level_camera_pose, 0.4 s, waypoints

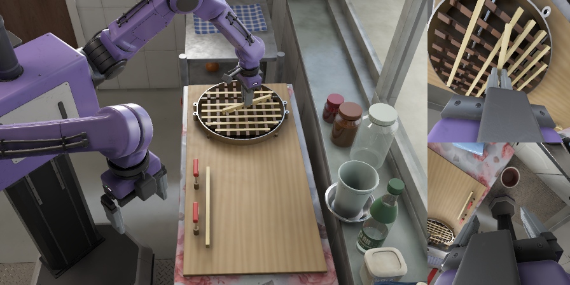R -146 683 476, 0 100 0, -69 0 -73, 94. L 105 987 1132, 0 100 0, 40 0 -92, 9. Base. Camera 1074, -1 73 69, 100 1 0
R463671369500600500431500427094 L526747533500600500540500408009 B500500500

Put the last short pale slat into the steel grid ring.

R464670370500600500431500427094 L522748558500600500510500401000
